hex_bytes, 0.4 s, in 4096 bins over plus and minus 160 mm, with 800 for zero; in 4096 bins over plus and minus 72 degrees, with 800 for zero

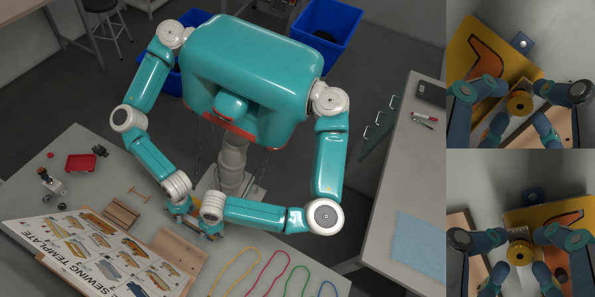R -81 933 339, -1 100 0, 100 1 5, 36, tips 0 -24 123, 24 0 123, 0 25 123, -24 0 123. L 25 932 277, -1 100 -1, 81 1 -58, 35, tips 0 24 123, 24 0 123, 0 -25 123, -24 0 123. Base. Camera 1855, 6 83 55, 100 -8 0

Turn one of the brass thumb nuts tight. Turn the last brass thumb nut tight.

7FE8087FF7F880630BB768008008008008008008008008008008008007F78017FE8037FD305B77800800800800800800800800800800800800800800800
